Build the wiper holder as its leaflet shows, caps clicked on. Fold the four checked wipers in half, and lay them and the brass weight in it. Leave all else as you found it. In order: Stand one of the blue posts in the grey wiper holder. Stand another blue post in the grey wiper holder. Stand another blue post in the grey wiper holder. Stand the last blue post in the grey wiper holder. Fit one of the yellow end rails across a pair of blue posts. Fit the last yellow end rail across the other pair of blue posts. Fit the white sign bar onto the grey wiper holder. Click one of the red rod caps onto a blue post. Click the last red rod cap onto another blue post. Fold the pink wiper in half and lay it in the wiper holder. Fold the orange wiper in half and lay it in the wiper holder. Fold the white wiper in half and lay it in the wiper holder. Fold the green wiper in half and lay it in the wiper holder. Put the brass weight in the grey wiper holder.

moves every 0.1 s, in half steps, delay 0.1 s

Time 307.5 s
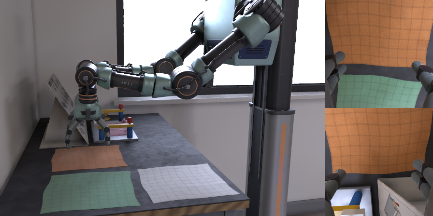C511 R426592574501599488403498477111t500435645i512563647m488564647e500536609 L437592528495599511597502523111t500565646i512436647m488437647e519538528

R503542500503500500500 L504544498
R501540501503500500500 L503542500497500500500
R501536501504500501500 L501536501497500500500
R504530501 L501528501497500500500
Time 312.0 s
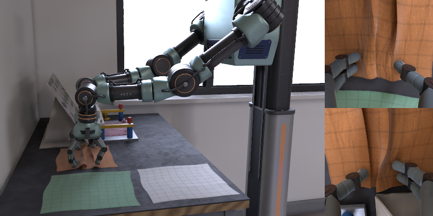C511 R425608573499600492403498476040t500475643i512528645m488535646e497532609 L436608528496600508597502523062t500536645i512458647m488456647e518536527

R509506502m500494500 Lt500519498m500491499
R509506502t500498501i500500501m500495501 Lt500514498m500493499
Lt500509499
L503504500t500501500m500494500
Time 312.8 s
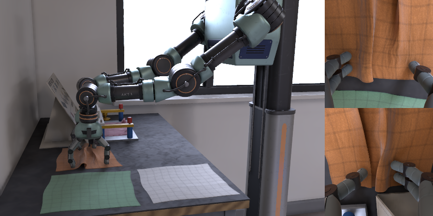C511 R425608573499600492403497476041t500472645i512528646m488533646e497532609 L437608528496600508597502523094t500558645i512448647m488447646e518536527

Rt500476500i500521500m500518500 L501504499t500469499i500518500m500521500
Rt500476500m500520500 Lt500478499i500512500m500517500
Rt500481499m500521499 L503506500t500490499i500505500m500510500
R501506501t500487499m500522499 Lt500493499i500509499m500514499
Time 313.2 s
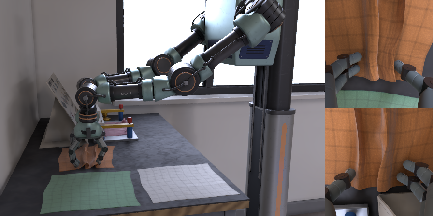C511 R426608573500600492403498477077t500449646i512549647m488538646e497532609 L436608528496600508597502523051t500531645i512464647m488460646e517536527

R501504501m500523499 L507508501t500496499i500507499m500512499
Rm500521499 L507508501t500498500i500504499m500511499
Rt500499499m500517498 Li500501500m500509500
Rt500510500i500497500m500498500 Lt500502501i500499500m500507500
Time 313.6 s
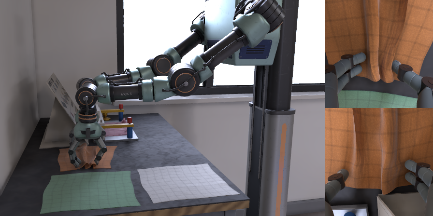C511 R426608573500600492403498477096t500440645i512551646m488555646e497532609 L436608528495600508597503523044t500528644i512471646m488464646e517536527

Rt500519501i500491500m500484501 Lt500510502i500492501m500499501
R503502503t500530500i500483500m500474501 Lt500518502i500484501m500490501
Rt500538495i500476498m500467498 Lt500520501i500483500m500487500
R506506502t500529496i500483498m500475498 Lt500521500m500486500
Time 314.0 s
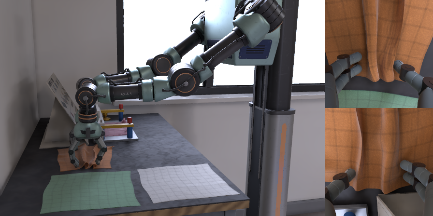C511 R426608573500600492403498476068t500458645i512539647m488545646e497531609 L436608528496600508597502523056t500535645i512461647m488462647e517536527

Rt500513497m500484498 Lt500519499m500487499
Rt500507499i500490498m500483498 L507508501t500516499i500497500m500489499
Rt500502501i500494500m500487499 L507506501t500510499m500488500
R507506501t500499502i500497501m500491500 Lm500488500
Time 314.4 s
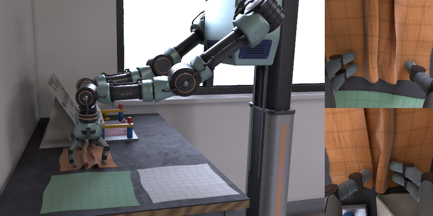C511 R426608573499600492403498476028t500481642i512523644m488528645e497532609 L437608528496600508597502523083t500553645i512452646m488455646e517536527

Lm500490500
Rt500497502m500496501 Lt500501500m500490500
R509508502t500497502m500497501 Lt500498500
Rt500495502i500502501m500499501 Lt500492501i500503500m500501501
R509508502t500487502i500511501m500508501 Lt500481501i500511500m500511500
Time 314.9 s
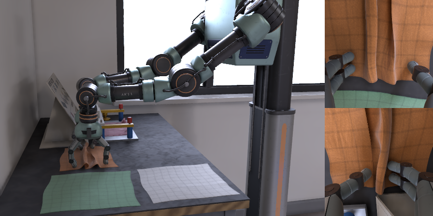C511 R425608573499600492403497476027t500479644i512522645m488524646e497531609 L437608528496600508597502524087t500556645i512452647m488452646e518536527

Rt500478502i500520501m500518501 Lt500471498i500519499m500520499
Rt500476501i500521501m500521501 L503504500t500468496i500520498m500523498
Rt500476501i500515500m500523501 Lt500476496
R507508504t500478500m500520500 Lt500487498i500511498m500516498
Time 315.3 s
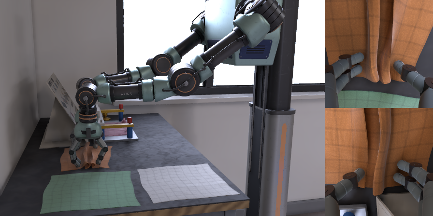C511 R425608573500600492403498476056t500465645i512541647m488534646e497531609 L436608528496600508597502523042t500528643i512470645m488467646e517536527

Rt500481500m500519500 L507504501t500517503i500487501m500490501
R503498503500500500500t500484499m500517499 L503498500500500500500t500524504i500480502m500479502
R501498501t500488499m500515499 Lm500475501
Rt500493499m500508499 Lt500515501m500478500
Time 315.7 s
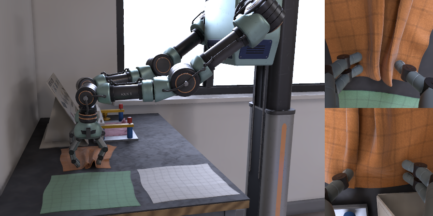C511 R426608573500600492403498477086t500446645i512546647m488552646e497531609 L436608528496600508597502523061t500539645i512461647m488461647e517536527

Rt500505501m500495501 Lt500510500m500486499
Rt500509501m500491501 Lm500497500
Rt500507501m500496501 Lt500507499m500506500
Rt500516500i500490500m500490501 Lm500509500
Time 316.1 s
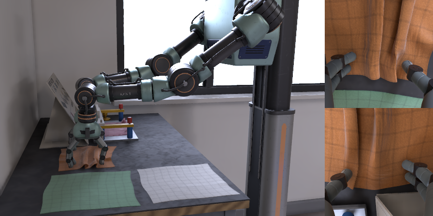C511 R425608573500600492403498477083t500448645i512546647m488551646e497531609 L436608528496600508597502523081t500548646i512455647m488445646e517536527

Rt500526498i500481498m500482500 L504500501m500508500
Rt500533494i500475496m500475498 Lt500501500m500507500
R504498501t500528493i500477495m500474496 Lm500507500
Rt500519494i500481496m500477496 Lt500499500
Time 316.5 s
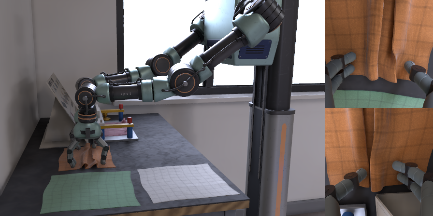C511 R425608573500600492403498476037t500476642i512526644m488534646e497531609 L436608528496600508597502523081t500551645i512455647m488451646e517536527

Rt500508499i500488499m500486498 Lt500498500m500506501
Rt500481506i500515504m500509503 Lt500497500
Rt500467507i500527505m500522504 Lt500496501m500505501
Rt500466504i500531503m500526502
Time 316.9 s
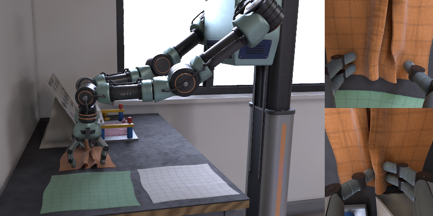C511 R425608573500600492403498477026t500479643i512521645m488523645e497531609 L436608528496600508597502523078t500549645i512455647m488453647e517536527

Rt500480501m500521501 Lm500505500
Rt500488500i500510500m500516500
Rt500496500m500512500 Lm500505500
Rt500500499m500509499 Lt500498500
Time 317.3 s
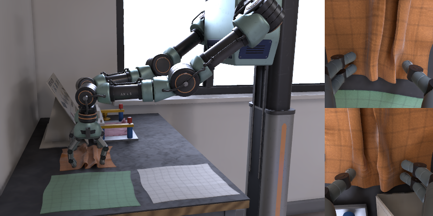C511 R425608573500600492403498477077t500451646i512545647m488545647e497531609 L436608528496600508597502523076t500548646i512455647m488455647e517536527

Rt500502500m500506499
hold
Rm500501500 Lt500498499
Rm500496501
Rt500495500i500506500m500500501 Lt500503500i500495500m500499501
Rt500493500 Lt500507500i500493500m500496500
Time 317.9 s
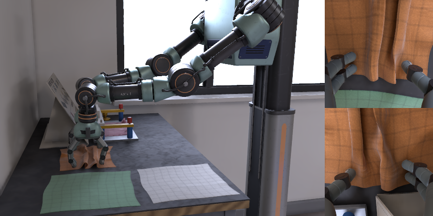C511 R425608573500600492403498477079t500452646i512546647m488552646e497531609 L436608528496600508597502523074t500546645i512455647m488455647e517536527

R504498501 Li500494500m500495500
Rt500497500 L504500501t500504500m500494500
R504498501t500497500i500504500m500503500 L504500501t500503500m500493500
R504500501t500497500 Lt500505500i500497500m500490500
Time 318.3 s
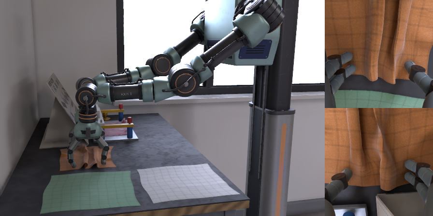C511 R425608573500600492403498477088t500446646i512551647m488552647e497531609 L436608528496600508597502523084t500552645i512448647m488453647e518536527

Rt500496500i500504500m500504500 Lt500502500i500499500
R504502501t500495500i500503500m500505500 L503500500t500506500i500495500m500486500
Rt500494500i500503500m500506500 L503500500t500504500i500498500
Rt500493499i500504500m500507499 Lt500508500i500494500m500486499
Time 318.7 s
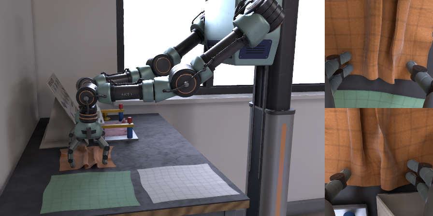C511 R426608573500600492403498477094t500444646i512555647m488555647e497531609 L437608528496600508597502523091t500555645i512446647m488447647e518537527

Rt500493499m500507499 L503500500i500497499m500490498
R506502502t500491498i500505500m500510499 Lt500510499i500494500m500490498
L504500501t500509499m500500499
Rt500490498i500505499m500509499 L504500501500500500500t500512498i500494500m500502501
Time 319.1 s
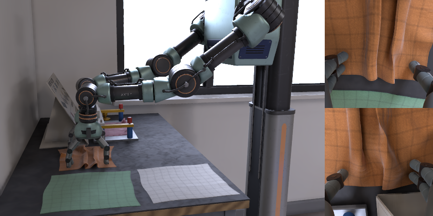C511 R425608573500600492403498477105t500438645i512559647m488561646e497532609 L437608528496600508597502523106t500561646i512441646m488433646e518537527

Rt500492499 L506500502t500511498
R504500501t500491499i500505500m500509499 L504500501500500500500t500510498i500496500m500499501
R504500501t500495500m500504500 Li500496500
Ri500505500m500503500 L503500500t500503499i500495500m500496500
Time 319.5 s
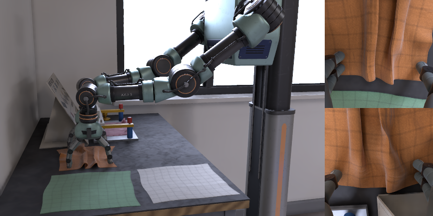C511 R426608573500600492403498477122t500428644i512564646m488570646e498532609 L437608528497600508597501523121t500573644i512436647m488434646e518537527

R504500501i500504500m500499501 Lt500498501i500496500m500495500
R504502501t500499501i500504500m500499501 L503500500t500498502i500496500m500493500
R504502501i500504500m500500501 L503500500m500492499
Rt500500502i500504500m500501501 Lt500501501i500496500m500490498
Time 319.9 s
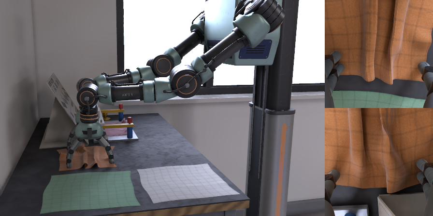C511 R426608573500600492403498477126t500426644i512570647m488573646e497532609 L438608529496600508597502524126t500574644i512430647m488432647e519537528

R504502501t500502502 Lt500501501m500491498
Rt500502502i500501500m500501500 L503500500t500502501
Rt500502501m500501500 Lm500500501
Rt500502501 L504500501500500500500m500504501
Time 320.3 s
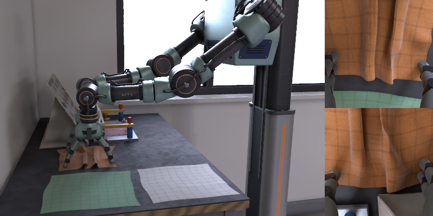C511 R426608573501600492403499476126t500426646i512574646m488574647e497532609 L437608528497600508597501523126t500575646i512426646m488421645e518537527

Lm500505501
Lt500502499
R504504501 Lm500502500
Rt500501500
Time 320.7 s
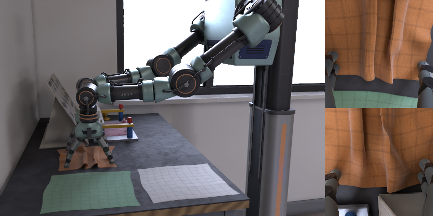C511 R426608573501600492403499476126t500427646i512574646m488575647e497532609 L438608529497600508597501523126t500575646i512426646m488425646e518537527

Rm500499500 Lt500502498
R504502501 Lm500502500
R504500501t500500501 L503496500m500502501
R506496500499500504500t500500501 L503492500502500504500t500501499
R504490498498500506500 L500486500502502507500
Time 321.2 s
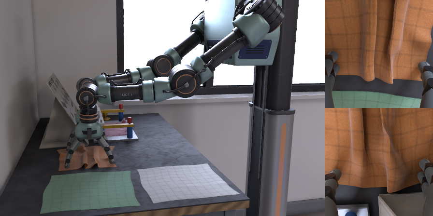C511 R426608573501600492403499477126t500427646i512574646m488574647e498533609 L438608529497600508597501523126t500576645i512426646m488426646e518537527

R505488497496502504500t500500499 L497484500502502507500t500499501m500500501
R501488493496502504500t500499499 L489486503m500499500
R497490489t500498499 L485492505t500499501
R495498488t500498499 L485496505
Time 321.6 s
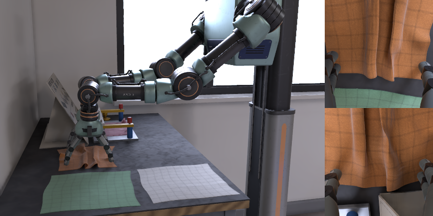C511 R427606572498600490403496477126t500427646i512574646m488574647e501536609 L436606529494599509597504523126t500576645i512426646m488426647e520538528

R497502492 L489502503
R501506496 L495504503
R503504500 L500506503
R503502500
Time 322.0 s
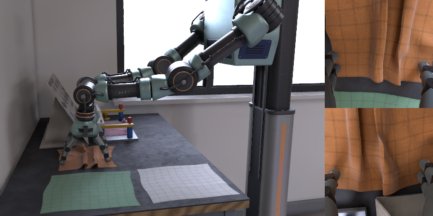C511 R425607570498599490403496477126t500425645i512574646m488574647e499533608 L433607529494599509597504523126t500575645i512426646m488426647e516534527

hold
hold
hold
hold
R504500501 L503500500
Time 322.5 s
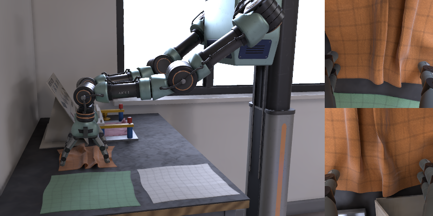C511 R425607570498599490403496477126t500425645i512574646m488574647e498532608 L433607530494599509597504523126t500575645i512426646m488426647e516534527

R504502501 L503502500
L503502500
L503504500
hold
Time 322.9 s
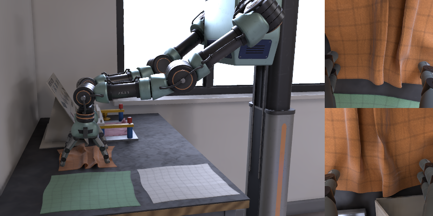C511 R425607570498599490403496477126t500425645i512574646m488574647e498532608 L433608530494599510597504523126t500576645i512426646m488426647e515533527

hold
R501502501
R504502501t500500501 L507500501t500498501
R509502502 L511502502
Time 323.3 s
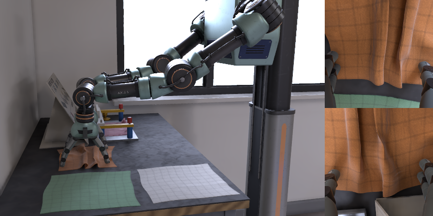C511 R425608570498599490403496477126t500425645i512574646m488574647e498532608 L433608530494599510597503523126t500576645i512426646m488426647e515533527

R516502503 L514502502
R519504503 L516504503
R519506503t500498499 L519504503
R519506503t500496498 L519504503t500502499
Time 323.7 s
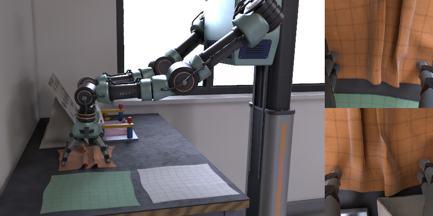C511 R426607571498599490403496477126t500428647i512574646m488574647e500534608 L435607530494599510597504523126t500573647i512426646m488426647e517536527

R520506504 L519506503t500503498
R520506504t500493497 L519506506t500505498
R519504503t500493497 L520504504t500506497
R517502505t500494497 L519504506t500507497
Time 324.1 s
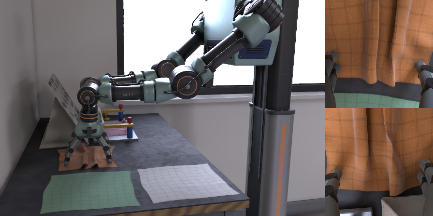C511 R429607571498599490403496477126t500427647i512574646m488574647e503537608 L437607530494599510597504523126t500571647i512426646m488426647e520539528

R517502505 L517504505t500507498
R516502503 L517502505t500505498
R513502503 L516502503t500504499
Rt500499499
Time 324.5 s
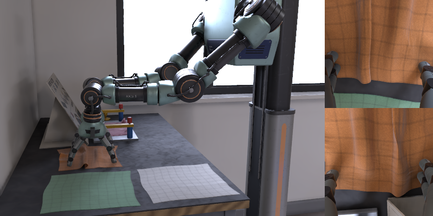C511 R431608572498599490403496477126t500423645i512574646m488574647e506540608 L439608531494599510597504523126t500576645i512426646m488426647e522541530

L506502502
Lt500502499
Rt500499500 Lt500501499
Rt500500501 B496500500
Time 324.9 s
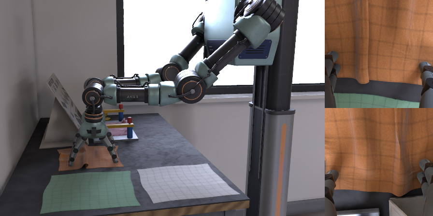C511 R432608572498599490403496477126t500423644i512574646m488574647e507541608 L440608531494599510597504523126t500577645i512426646m488426647e523542530

B486502500
Lt500501500 B475503500
Rt500498499 Lt500502500 B473503500
B483501500
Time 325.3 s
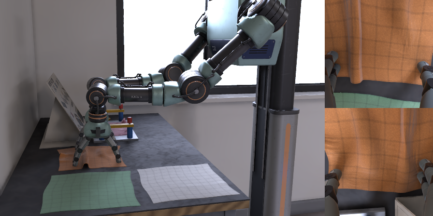C511 R437607572499600490403496477126t500427647i512574646m488574647e511541608 L445608532494599510597503523126t500574646i512426646m488426647e528542530

hold
hold
Rt500501500 Lt500499500
Lt500496502
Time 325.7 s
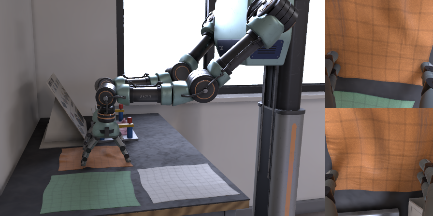C511 R441608573498599490403496477126t500420643i512574646m488574647e516541609 L450608532494599510597503523126t500581643i512426646m488426647e532542531

Rt500507503 Lt500491503
Rt500507503 Lt500491503
Rt500506503 Lt500492503
Rt500505503 Lt500493503
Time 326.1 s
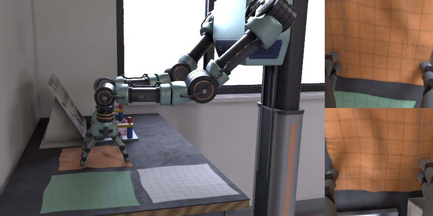C511 R442608573498599490403496477126t500423644i512574646m488574647e516541609 L450608532494599510597503523126t500577644i512426646m488426647e532542531

Rt500505503
Rt500506503 Lt500493503
R501494501500500500500 L501494501500500500500t500492503
R501486501t500506502 L501482501
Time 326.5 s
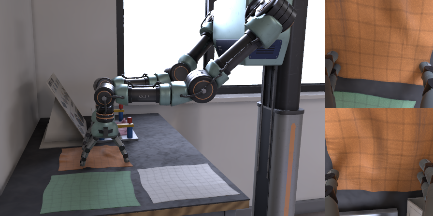C511 R442608573498600490403496477126t500424645i512574646m488574647e516541609 L450608532495599510597503522126t500577645i512426646m488426647e532542531

R499482501t500509500i500492500m500493500 L500478500t500497501i500508500m500507500
R499486501t500510498i500488500m500488500 L499484499t500503499i500512500m500512500
R496490502i500488500m500489500 L497492497i500512500
R490494502500500500500t500507499i500489500m500490500 L491494495t500503499i500511500m500510499
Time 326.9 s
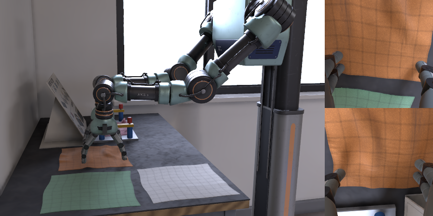C511 R441605573499600490403496477112t500436646i512564647m488565647e516541609 L449605532495599510597503522120t500573646i512435647m488435647e532542531

R485496502501502499500t500506500i500496500m500496500 L488496495499500499500t500496501i500501501m500499500
R482496502t500505500i500496500m500496500 L487494494t500483504i500508502m500507502
R480496504501500499500t500499501m500499500 L485494492499502499500t500494500i500503500m500504500
R483496504501500499500t500507502i500488501m500489501 L485494492499502499500t500491498i500502499m500503499
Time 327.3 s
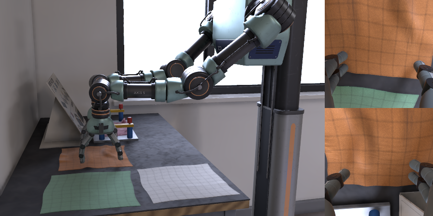C511 R437605573499600491402497478098t500442646i512558647m488558647e512537609 L446605531496599509597502522106t500565648i512442648m488441648e529539530

R483494504t500501500i500499500m500498500 L487494494t500494497i500500498m500500498
R485494502t500511500i500492500m500492500 L488494495499500499500t500493500i500505500m500505500
R486494504500500500500t500498498i500504499m500503499 L491494495t500479501i500518500m500518500
R490496505t500497499 L493496496t500499500i500501500m500501500
